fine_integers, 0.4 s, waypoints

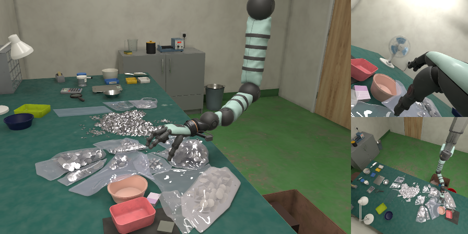R 512 242 139, 68 14 -72, 71 15 69, 96, tips 15 -10 124, 25 99 126, 5 103 125, -11 40 66, -27 38 59. Base. Camera 764 1206 661, -29 -89 -36, -95 30 1
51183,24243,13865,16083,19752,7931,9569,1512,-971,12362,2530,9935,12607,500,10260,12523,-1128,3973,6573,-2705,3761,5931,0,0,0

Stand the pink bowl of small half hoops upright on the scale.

55770,28253,10440,17626,18963,6836,6700,1509,361,12387,2373,8333,12539,500,8505,12522,-1149,3984,6518,-2720,3754,5916,-1,-1,0
